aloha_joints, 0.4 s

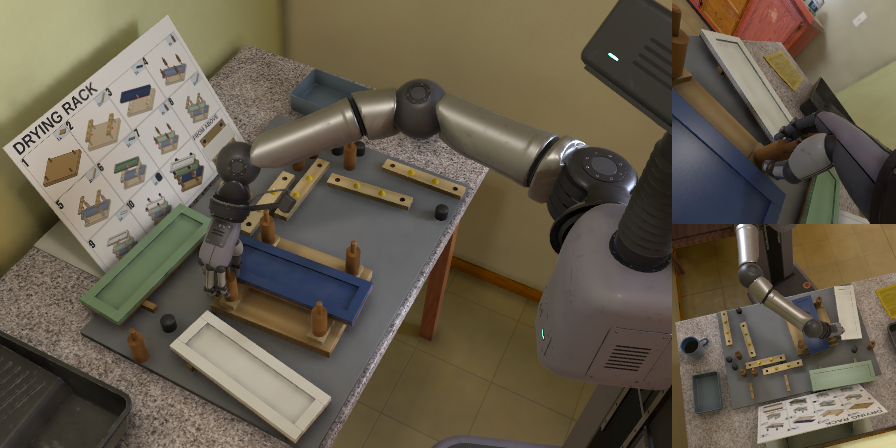R joints 93 36 68 60 -41 -55 -65, 596 -119 85, -4 2 -100, 30 95 1, 29, tips 12 17 104, 19 58 106, 5 59 105, -8 35 47. Torso joints 718. Base. Camera 345 574 1055, 7 -65 -75, -99 -12 1
[1.626, 0.624, 1.195, 1.056, -0.720, -0.968, -1.142, 0.35, 0.012, 0.017, 0.104, 0.019, 0.058, 0.106, 0.005, 0.059, 0.105, -0.008, 0.035, 0.047, 0.718, 0.000, 0.000, 0.000]

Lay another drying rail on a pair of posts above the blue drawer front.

[1.740, 0.644, 1.185, 1.094, -0.715, -1.036, -1.076, 0.46, 0.012, 0.014, 0.104, 0.019, 0.064, 0.106, 0.005, 0.064, 0.105, -0.008, 0.034, 0.054, 0.718, 0.000, 0.000, 0.000]
